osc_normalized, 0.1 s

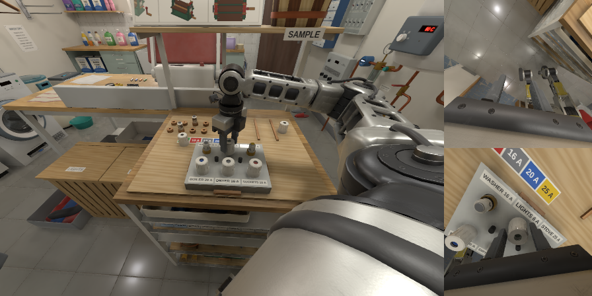R 383 -321 80, 0 0 -100, 18 -98 0, 48. L 363 191 143, 0 0 -100, -32 -95 0, 50. Base. Head -40 41. Camera 104 -54 403, 57 -48 -66, -64 -76 0

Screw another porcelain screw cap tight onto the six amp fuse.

[0.000, 0.000, 0.000, 0.000, 0.001, 0.355, 0.13, 0.000, 0.000, 0.000, 0.000, 0.000, 0.000, 0.08, 0.000, 0.000, 0.000, 0.000, 0.000]
